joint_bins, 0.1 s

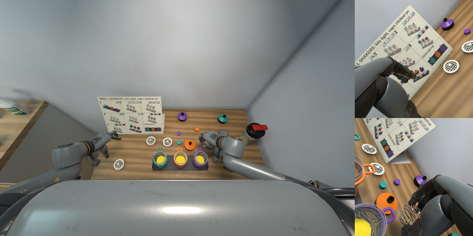R joints -8 64 -53 126 0 -37 45, 357 -165 982, 1 0 -100, 84 54 1, 35, tips 17 20 124, 26 73 125, 6 71 125, -13 41 62. L joints -48 84 -14 126 -4 -17 67, 326 352 1024, 0 1 -100, -96 27 1, 94, tips 17 10 123, 28 -99 126, 6 -103 124, -13 -40 67. Torso joints 909. Base. Head 0 58. Camera 119 0 1649, 53 0 -85, 0 -100 0

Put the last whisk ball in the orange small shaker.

127 118 123 133 119 114 129 55 128 128 128 128 128 128 128 128 128 128 128 128 128 128 128 128 128 128 128 251 128 128 128 128 128 128 128 128 128 128 128 128 128 128 128 128 128 128
